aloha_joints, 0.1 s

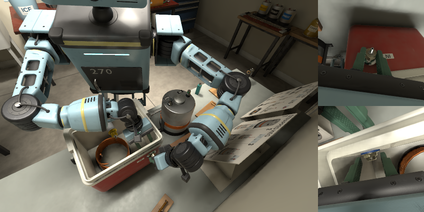R joints 99 1 -97 101 59 -69 80, 389 148 903, 24 33 -91, 47 -86 -20, 45. L joints 102 47 -98 93 118 -72 -117, 448 184 903, -33 -45 -83, 48 -84 26, 25. Torso joints 456. Base. Camera 703 146 1542, -64 9 -76, 7 100 6
[1.781, 0.821, -1.711, 1.622, 2.068, -1.264, -2.041, 0.23, 1.732, 0.014, -1.694, 1.767, 1.029, -1.208, 1.390, 0.41, 0.456, 0.000, 0.000, 0.000]

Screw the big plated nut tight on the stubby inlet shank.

[1.786, 0.815, -1.713, 1.620, 2.065, -1.272, -2.035, 0.11, 1.736, 0.010, -1.696, 1.767, 1.029, -1.215, 1.389, 0.41, 0.456, 0.000, 0.000, 0.000]
